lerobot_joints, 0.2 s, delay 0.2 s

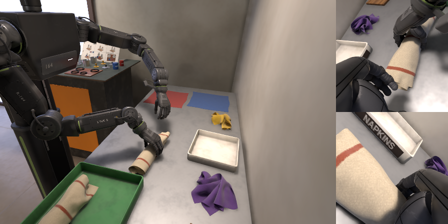R joints 19 0 -38 79 -14 -63 43, 532 -9 824, 4 0 -100, 100 0 4, 47, tips 15 9 105, 17 71 107, 3 66 107, -11 66 102, -23 67 92. L joints 70 47 -97 93 85 -43 2, 499 155 913, -26 0 -96, -69 70 19, 32, tips 13 -17 104, 18 -61 105, 3 -62 105, -10 -62 102, -23 -64 92. Torso joints 830. Base. Camera 755 -643 1383, -22 85 -48, 97 26 3
{"right_j1.pos": 18.7, "right_j2.pos": 0.4, "right_j3.pos": -38.1, "right_j4.pos": 79.2, "right_j5.pos": -13.6, "right_j6.pos": -63.3, "right_j7.pos": 42.7, "right_grip.pos": 59, "right_thumb_x.pos": 15.5, "right_thumb_y.pos": 8.8, "right_thumb_z.pos": 104.6, "right_index_x.pos": 17.3, "right_index_y.pos": 71.3, "right_index_z.pos": 107.4, "right_middle_x.pos": 2.8, "right_middle_y.pos": 66.2, "right_middle_z.pos": 106.8, "right_ring_x.pos": -10.8, "right_ring_y.pos": 65.6, "right_ring_z.pos": 101.9, "right_little_x.pos": -22.9, "right_little_y.pos": 67.1, "right_little_z.pos": 91.6, "left_j1.pos": 70.1, "left_j2.pos": 47.3, "left_j3.pos": -96.7, "left_j4.pos": 92.5, "left_j5.pos": 85.1, "left_j6.pos": -42.9, "left_j7.pos": 1.8, "left_grip.pos": 40, "left_thumb_x.pos": 12.5, "left_thumb_y.pos": -17.2, "left_thumb_z.pos": 104.5, "left_index_x.pos": 17.9, "left_index_y.pos": -61.4, "left_index_z.pos": 105.0, "left_middle_x.pos": 3.1, "left_middle_y.pos": -62.1, "left_middle_z.pos": 105.3, "left_ring_x.pos": -10.2, "left_ring_y.pos": -62.1, "left_ring_z.pos": 101.8, "left_little_x.pos": -23.2, "left_little_y.pos": -63.9, "left_little_z.pos": 91.8, "t1.pos": 830.0, "forward.pos": 0.0, "left.pos": 0.0, "turn_left.pos": 0.0}

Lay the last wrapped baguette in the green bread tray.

{"right_j1.pos": 18.7, "right_j2.pos": 0.4, "right_j3.pos": -38.1, "right_j4.pos": 79.2, "right_j5.pos": -13.6, "right_j6.pos": -63.3, "right_j7.pos": 42.7, "right_grip.pos": 39, "right_thumb_x.pos": 14.7, "right_thumb_y.pos": 31.8, "right_thumb_z.pos": 100.6, "right_index_x.pos": 17.3, "right_index_y.pos": 67.4, "right_index_z.pos": 106.7, "right_middle_x.pos": 3.7, "right_middle_y.pos": 48.1, "right_middle_z.pos": 102.8, "right_ring_x.pos": -10.8, "right_ring_y.pos": 62.0, "right_ring_z.pos": 101.9, "right_little_x.pos": -23.0, "right_little_y.pos": 64.2, "right_little_z.pos": 91.6, "left_j1.pos": 70.1, "left_j2.pos": 47.3, "left_j3.pos": -96.7, "left_j4.pos": 92.5, "left_j5.pos": 85.1, "left_j6.pos": -42.9, "left_j7.pos": 1.8, "left_grip.pos": 40, "left_thumb_x.pos": 12.2, "left_thumb_y.pos": -16.5, "left_thumb_z.pos": 104.6, "left_index_x.pos": 17.9, "left_index_y.pos": -61.9, "left_index_z.pos": 105.2, "left_middle_x.pos": 3.0, "left_middle_y.pos": -61.9, "left_middle_z.pos": 105.4, "left_ring_x.pos": -10.2, "left_ring_y.pos": -62.1, "left_ring_z.pos": 101.8, "left_little_x.pos": -23.8, "left_little_y.pos": -63.9, "left_little_z.pos": 91.6, "t1.pos": 830.0, "forward.pos": 0.0, "left.pos": -0.1, "turn_left.pos": 0.0}
